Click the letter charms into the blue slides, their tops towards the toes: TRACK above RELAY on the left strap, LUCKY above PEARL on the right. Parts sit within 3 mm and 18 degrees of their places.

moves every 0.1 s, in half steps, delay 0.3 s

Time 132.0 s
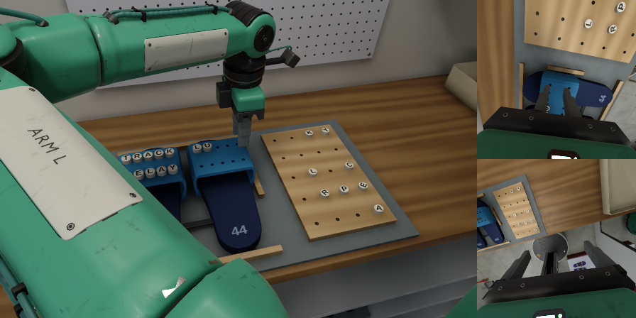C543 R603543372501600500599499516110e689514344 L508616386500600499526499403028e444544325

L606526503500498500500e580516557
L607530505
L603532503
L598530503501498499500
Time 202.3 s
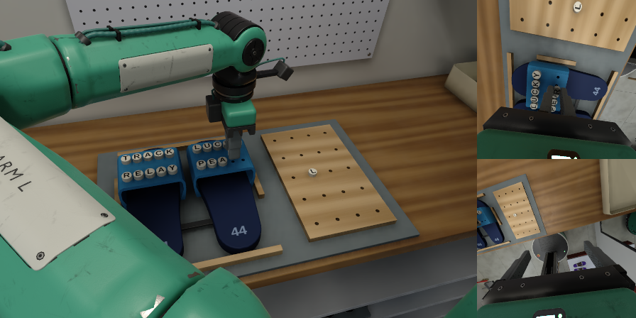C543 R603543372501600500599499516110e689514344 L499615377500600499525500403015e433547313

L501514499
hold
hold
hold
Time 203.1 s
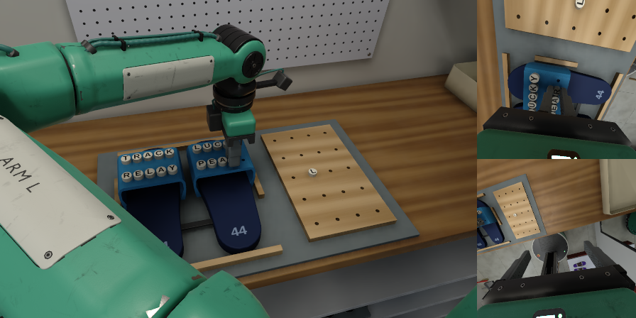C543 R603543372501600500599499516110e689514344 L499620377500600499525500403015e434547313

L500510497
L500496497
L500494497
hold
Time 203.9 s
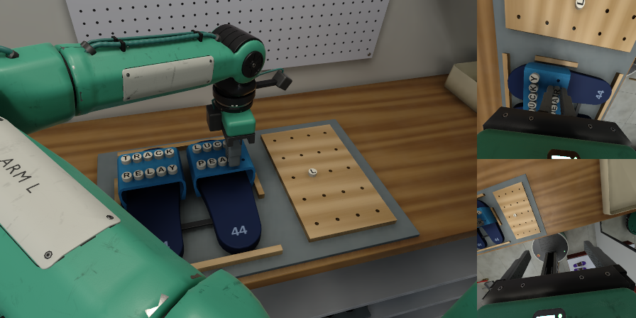C543 R603543372501600500599499516110e689514344 L499620377500600500525500403015e433548313

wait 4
L500498497
L499500499
L497502497
L497502497500500500513
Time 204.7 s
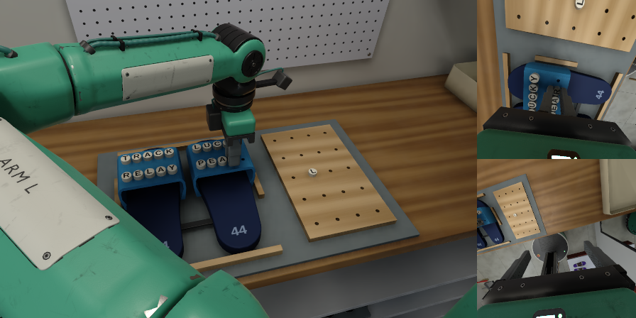C543 R603543372501600500599499516110e689514344 L499620377500600499525500403015e433548313

hold
hold
hold
L501496499
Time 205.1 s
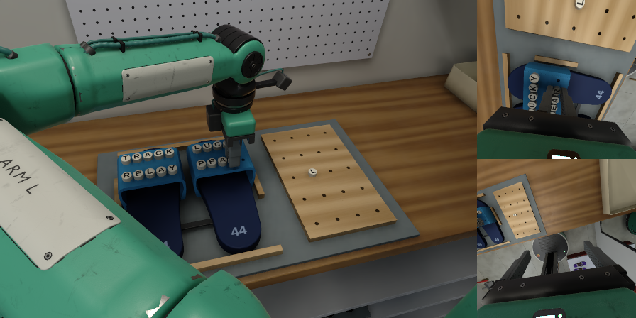C543 R604543372501600500599499516110e689514344 L499620377500600500525500403028e433548313

L501488499
L504478499
L513466499
L530462503
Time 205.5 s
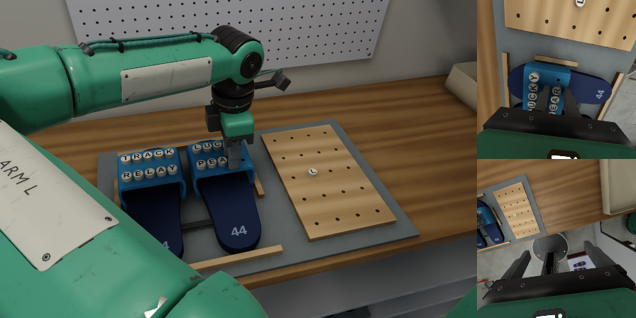C543 R603543372501600500599499516110e689514344 L498620377500600499525499403028e433548313

L558478507e532486538
L580502510e547494554
L593520512e558502563
L593532512e565510565
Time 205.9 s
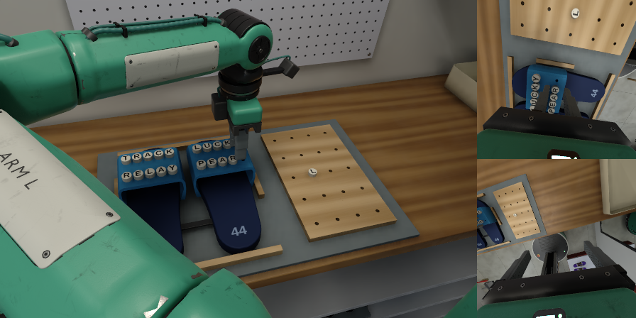C543 R603543371501600500599499516110e689514344 L504614377500600500525500403028e436545316

L593540512
L587546512500498500500
L582548512
L572546510
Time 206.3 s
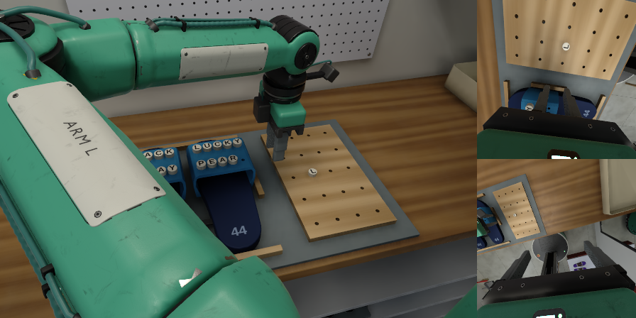C543 R603543372501600500599499516110e689514344 L521619380500600499525499403028e446545326

L554542505
L535536503
L514528501e519514512
L503518500
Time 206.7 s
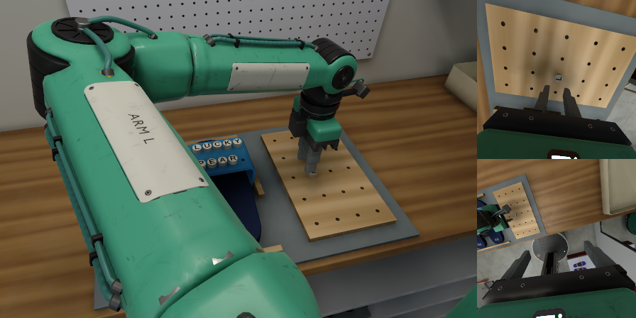C543 R604543372501600500599499516110e689514344 L539630383500600499526499403028e461552338

L499508499
L500504497
hold
hold
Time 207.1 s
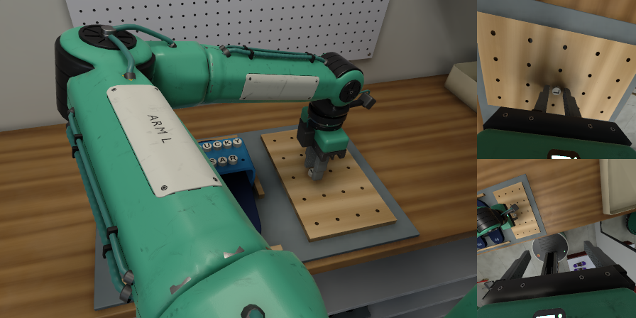C543 R603543372501600500599499516110e689514344 L541634383500600499526499403028e463554339

L499498499
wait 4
L497498497
hold
hold
hold
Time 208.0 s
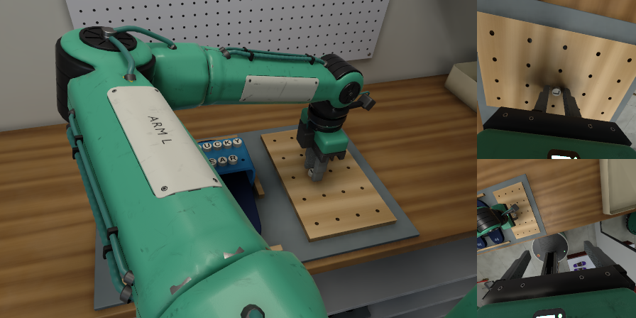C543 R604543372501600500599499516110e689514344 L541635383500600499526499403028e463554339

hold
hold
hold
L499498499501500499472
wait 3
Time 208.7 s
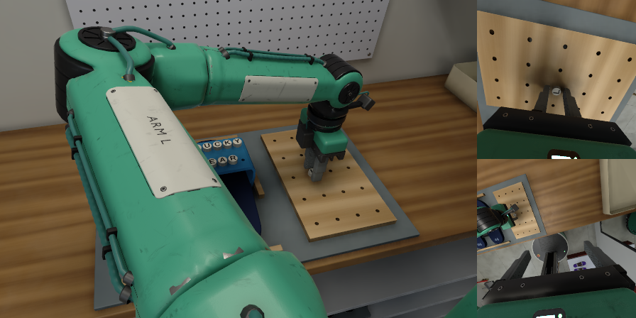C543 R604543372501600500599499516110e689514344 L541635383500600499526499403017e463554339

L500494497
L500482497
L494466497
L482450495
L461440493
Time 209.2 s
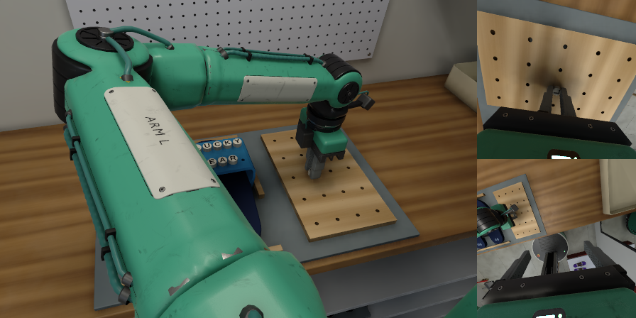C543 R604543372501600500599499516110e689514344 L541633383501600500526500403015e462554339

L438436489e456464467
L419438485
L406444483499500501500
L402454484
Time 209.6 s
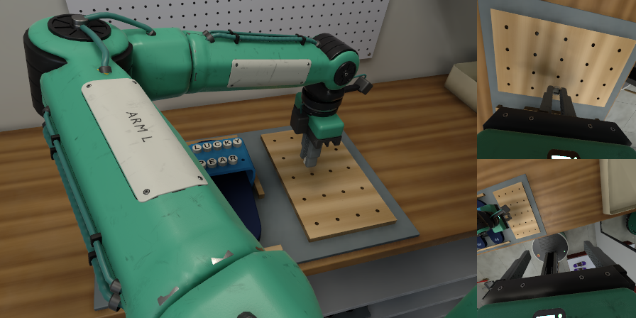C543 R604543372501600500599499516110e689514344 L535624382501600500526500403015e458550336

L404464485e442488442
L419482485e451496450
L435500489e465502462
L461514493500502500500
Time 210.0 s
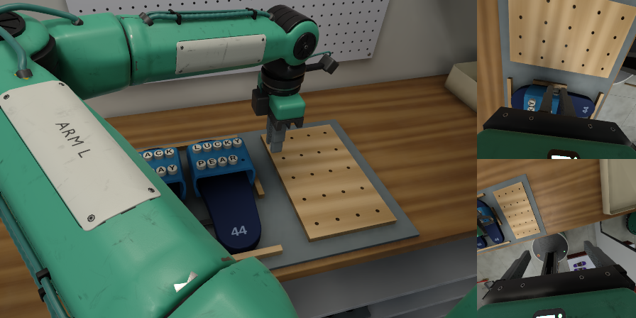C543 R603543372501600500599499516110e689514344 L516613380500600500525499403015e445544325

L480516496
L493512498
L499508499
hold
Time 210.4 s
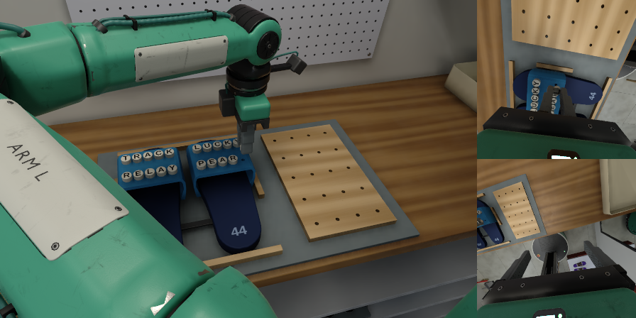C543 R603543372501600500599499516110e689514344 L504614378501600499525499403015e436545316

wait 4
L503498497
hold
hold
hold
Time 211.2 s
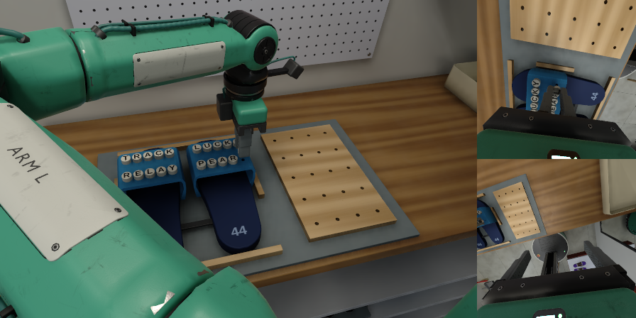C543 R603543372501600500599499516110e689514344 L503615378500600499525499403015e436545316

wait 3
L501508499
L501518499
L501522499
L500520500
L500514500
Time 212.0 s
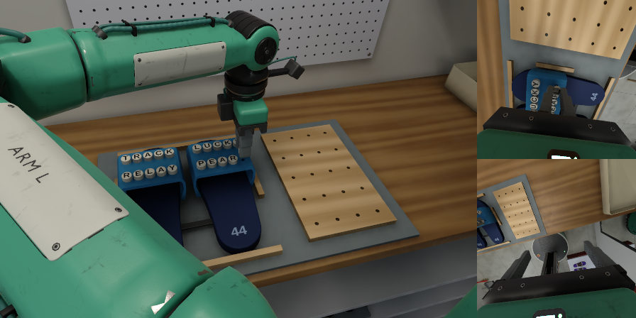C543 R603543372501600500599499516110e689514344 L504617378500600499525499403015e436546316

hold
hold
hold
L501514499
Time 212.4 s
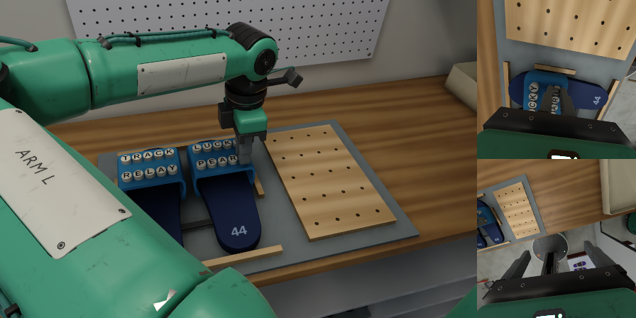C543 R603543371501600500599499516110e689514344 L504620378500600499525499403015e436548317

L501524499
L500526497
L499524499500500500500
L500510500
L500496500
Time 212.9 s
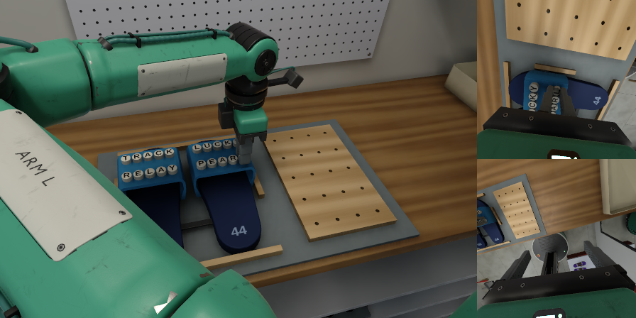C543 R603543371501600500599499516110e689514344 L504620378500600500525500403015e436548317

L501492499
hold
L502492496
hold
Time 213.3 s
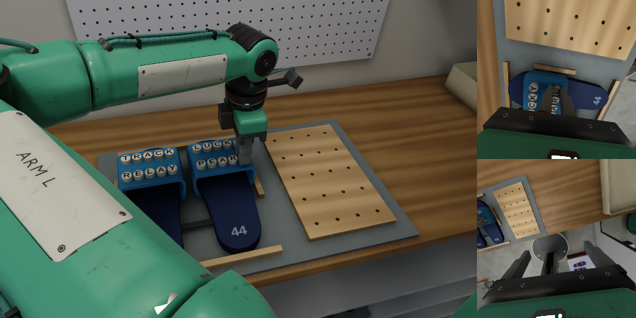C543 R603543372501600500599499516110e689515344 L504620378500600500525499403015e436548317

hold
hold
hold
hold
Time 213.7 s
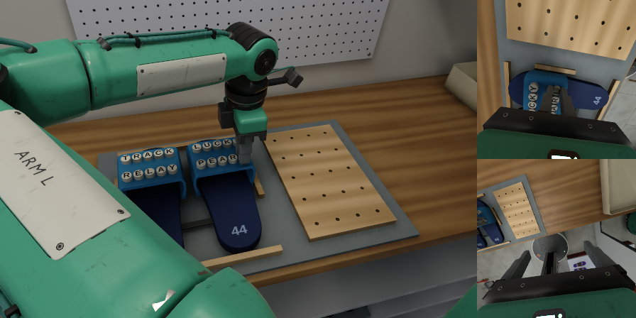C543 R603543372501600500599499516110e689514344 L504620378500600500525500403015e436548317

hold
L500498497
L499500496
L499502496
L497502497500500500513e503498503
Le503496503
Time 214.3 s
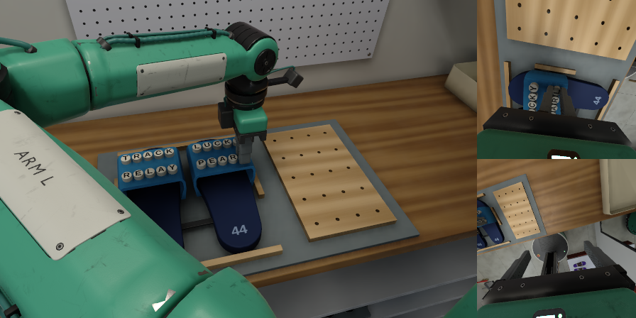C543 R603543372501600500599499516110e689514344 L504620378500600500525500403015e436548317

hold
hold
L501496499
L501488499
